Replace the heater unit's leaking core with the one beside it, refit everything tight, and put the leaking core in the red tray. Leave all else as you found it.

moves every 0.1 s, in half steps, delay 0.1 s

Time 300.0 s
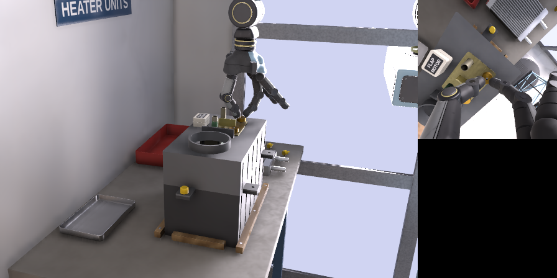C520 R530590561500600500590500543007t500483676i530625657m500513676r470625657e574416545

R498512501499368498500
R498512501499368498500m500503503
R498512501497368499500e511512567
R497510499498368501500m500504504e513514572
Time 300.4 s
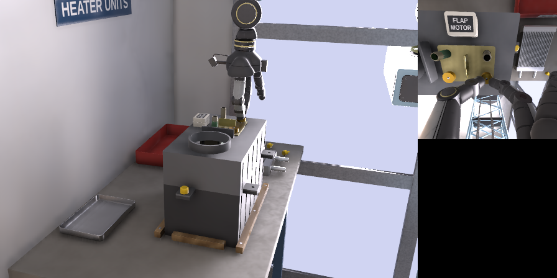C520 R530590561501600501523499597007t500483676i530625657m500513676r470625657e576416554

R499508498498370501500m500504504
R499502498497384499500m500505504
R499498498497462499500m500505504
R500496500498554501500m500505503
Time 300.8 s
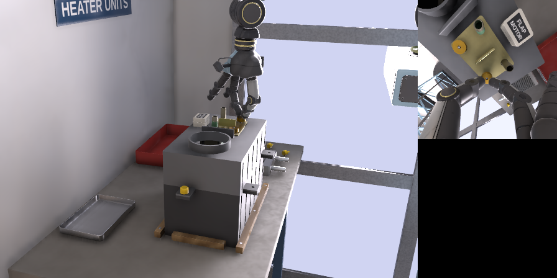C520 R529590561500600501441499581007t500483676i530625657m500513678r470625657e580417566

R499496498498610501500
R499498498500626500500e487492451
R500500500500628500500m500500499
R500500500501626502500m500497498
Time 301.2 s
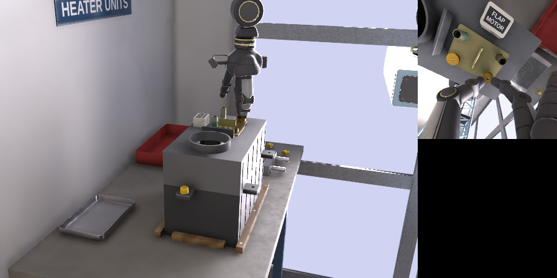C520 R529589561500600500494500600011t500483676i530625657m500518681r470625657e579416560

R499498498501626502500m500497498
R499500498501626502500
R500504500500626500500e482502449
R499508498500614500500
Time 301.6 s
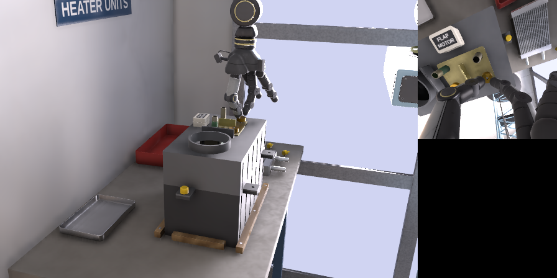C520 R529589561500600500575500566009t500483675i530625657m500515679r470625657e576415548

R500512500500536500500
R500512500502442499500
R501510504502384499500
R499510503500370500500e509506561
